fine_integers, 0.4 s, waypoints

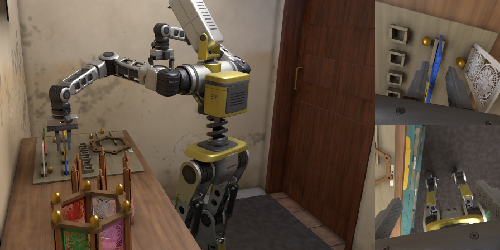R 341 9 331, 0 0 -100, 0 -100 0, 110. L 254 566 117, 0 0 -100, 40 92 0, 27. Base. Camera -1016 1147 633, 68 -67 -30, -69 -72 3
34132,903,33110,31414,9,-8,11000,25429,56642,11658,-6385,-30754,53,2676,0,0,0

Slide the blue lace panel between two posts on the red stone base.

34117,827,33115,31414,9,-9,11000,25432,56592,11508,-6528,-30726,55,2176,-1,0,-5
